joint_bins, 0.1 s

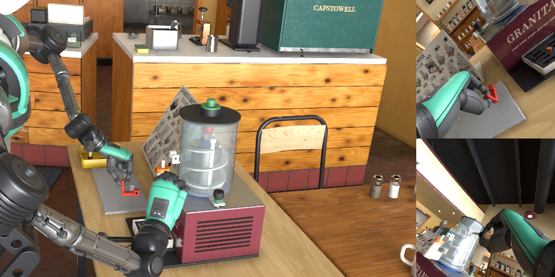R joints 32 76 -73 97 -139 -74 -156, 415 -231 274, 55 83 -14, 8 11 99, 2, tips 15 35 124, 16 60 125, 7 45 62, -10 43 56, -22 42 51. L joints 79 61 -124 128 0 -61 104, 379 177 84, 14 -1 -99, -99 4 -14, 0, tips 14 -36 124, 17 -53 126, 6 -44 65, -10 -41 58, -22 -41 52. Torso joints 333. Base. Camera 117 -1238 790, 32 88 -36, 95 -32 8

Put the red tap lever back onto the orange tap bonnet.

128 128 128 129 128 128 128 0 128 128 128 128 128 128 128 128 128 128 128 128 128 128 128 138 132 131 138 142 123 119 0 128 128 128 128 128 128 128 127 127 128 128 128 128 128 128 127 128 128 128
